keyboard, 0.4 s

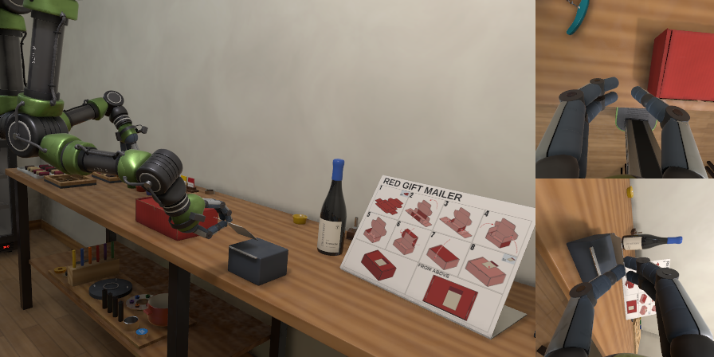R -92 304 995, 63 33 70, 25 -94 22, 0, tips 0 -6 145, 12 6 147, -12 8 146. L -481 270 1534, 17 97 17, 71 -1 -70, 17, tips 0 18 146, 12 -17 147, -12 -17 147. Base. Camera 463, 1 19 98, 100 -7 0

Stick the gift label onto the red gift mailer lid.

R> a10 r9 w102 k5 j3
